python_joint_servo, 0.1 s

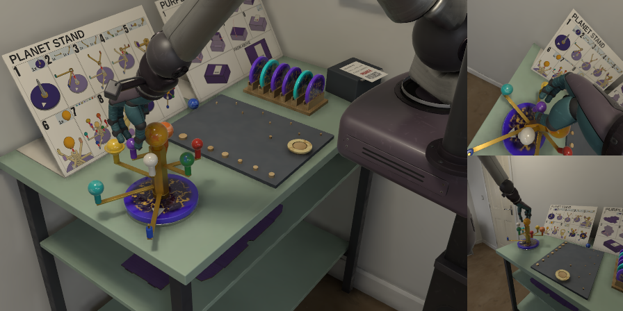R joints -64 49 -27 100 -38 10 83, 496 340 180, 0 1 -100, 100 7 0, 27, tips 15 26 125, 24 67 125, 6 68 126, -10 41 62, -22 40 55. Torso joints 863. Base. Camera -308 833 764, 60 -57 -56, -69 -72 0
arm.servo_j([-1.125, 0.853, -0.468, 1.738, -0.660, 0.173, 1.452])
arm.gripper.move(0.027)
arm.move_thumb(0.015, 0.026, 0.125)
arm.move_index(0.024, 0.067, 0.125)
arm.move_middle(0.006, 0.068, 0.126)
arm.move_ring(-0.010, 0.041, 0.062)
arm.move_little(-0.022, 0.040, 0.055)
torso.move(0.863)
base.move(0.000, 0.000, 0.000)

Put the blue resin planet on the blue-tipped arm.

arm.servo_j([-1.033, 0.724, -0.398, 1.763, -0.703, 0.229, 1.305])
arm.gripper.move(0.043)
arm.move_thumb(0.015, 0.017, 0.124)
arm.move_index(0.024, 0.075, 0.125)
arm.move_middle(0.006, 0.077, 0.125)
arm.move_ring(-0.010, 0.041, 0.064)
arm.move_little(-0.022, 0.040, 0.057)
